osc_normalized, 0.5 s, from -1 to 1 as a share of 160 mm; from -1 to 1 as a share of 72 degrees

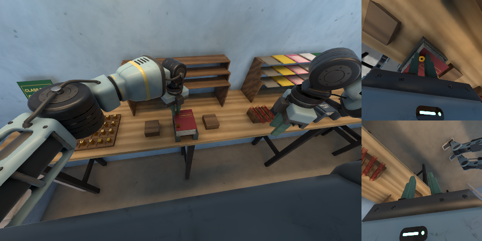R 362 -369 1040, -1 0 -100, -87 49 1, 32. L 571 -46 957, 0 -1 -100, 44 -90 1, 15. Base. Head -8 49. Camera 158 -11 1373, 65 -9 -76, -14 -99 0

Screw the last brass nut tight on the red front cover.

[0.000, 0.000, 0.000, 0.000, 0.000, 0.000, 0.42, 0.000, -0.002, 0.000, 0.001, -0.004, -0.552, 1.00, 0.000, 0.000, 0.000, 0.000, 0.000]
